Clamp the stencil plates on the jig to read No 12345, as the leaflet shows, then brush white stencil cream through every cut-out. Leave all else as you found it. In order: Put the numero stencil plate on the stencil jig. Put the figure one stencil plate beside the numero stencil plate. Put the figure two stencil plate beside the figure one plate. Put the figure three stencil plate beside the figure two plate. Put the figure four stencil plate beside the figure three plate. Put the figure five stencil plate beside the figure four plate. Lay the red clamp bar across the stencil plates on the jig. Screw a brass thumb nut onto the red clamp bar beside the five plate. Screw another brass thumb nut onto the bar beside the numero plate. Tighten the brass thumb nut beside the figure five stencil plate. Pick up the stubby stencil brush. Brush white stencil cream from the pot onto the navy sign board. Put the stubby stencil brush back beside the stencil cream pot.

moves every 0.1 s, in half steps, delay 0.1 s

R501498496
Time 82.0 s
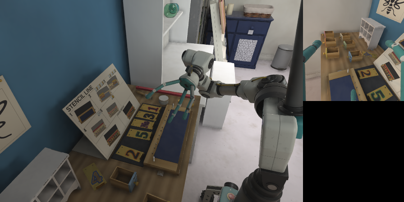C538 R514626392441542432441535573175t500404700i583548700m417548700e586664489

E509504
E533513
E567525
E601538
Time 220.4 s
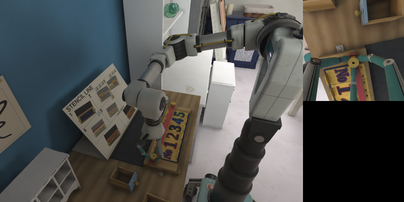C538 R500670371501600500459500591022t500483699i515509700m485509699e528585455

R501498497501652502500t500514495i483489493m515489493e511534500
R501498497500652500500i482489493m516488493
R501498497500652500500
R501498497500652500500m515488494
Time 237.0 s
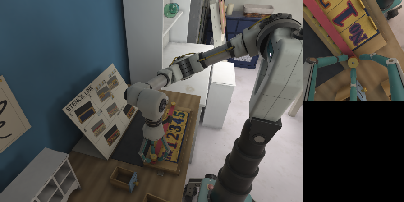C538 R500670371500600500521500402034t500477699i520512700m480512699e537608452

R501498497500348500500
R501498497500348500500
R501498497499348498500
R501498497499348498500
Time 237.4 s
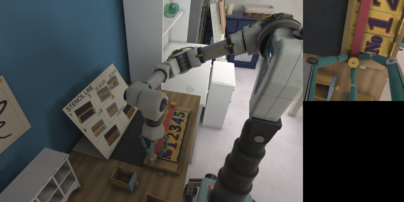C538 R500670371500600500586500450035t500476700i520512700m480512699e533600454

R501498497499348498500
R501498497500348500500
R501498497500348500500
R499498498500348500500e491472503
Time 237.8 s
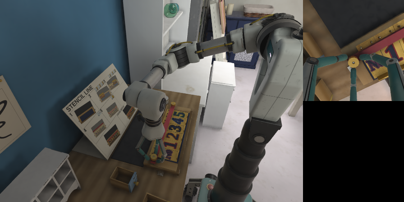C538 R500670371500600500595499531035t500476700i520512700m480512699e531594454

R501500497500348500500
R502500499500348500500
R502498499500348500500
R501498497500348500500
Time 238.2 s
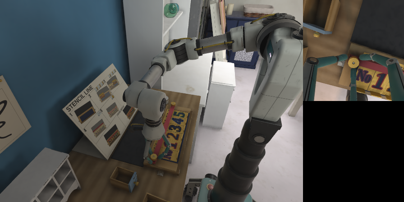C538 R500670371500600501540500592035t500476700i520512700m480512699e529589455

R501498497499348498500
R501498497499348498500
R499498498499348498500
R499498498500348500500
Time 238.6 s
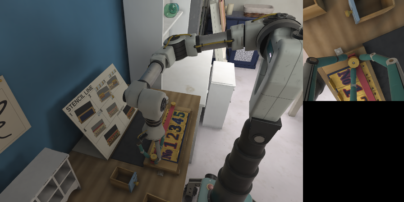C538 R500670371500600500458500591035t500476700i520512700m480512699e528584455

R501498497500348500500
R501498497500346500500
R502498499500346500500
R501500497500348500500t500506500i495497500m504498501
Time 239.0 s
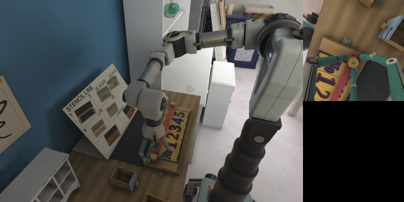C538 R500670371500600500404500529035t500476700i520512700m480512699e526580454

R501498497500348500500
R501498497502374499500t500506500i495497500m504498500
R501498497502418499500t500506500i499499500m505497500
Rt500502499m505497499
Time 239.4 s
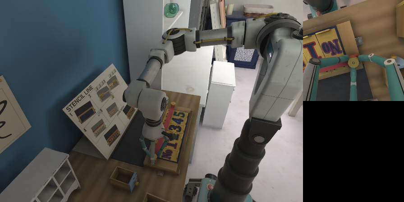C538 R500670371500600500414500449025t500481700i516510700m483510700e526577454

R499500498500486500500t500505498i495496498m506498498
Rt500510496i488492495m511495495
Rt500512496i486491495m512494495
Rm512495496
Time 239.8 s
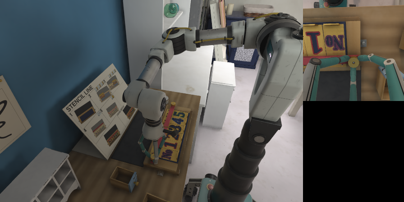C538 R500670371500600500424500435022t500482700i515509699m485508699e526576454

R501498497500508500500t500512497i485491495m514494496
R501498497500546500500t500513496i484490494m515494495
R500498496500592500500i483490494m516493495
R500498496500626500500t500514495m516493494e505522502
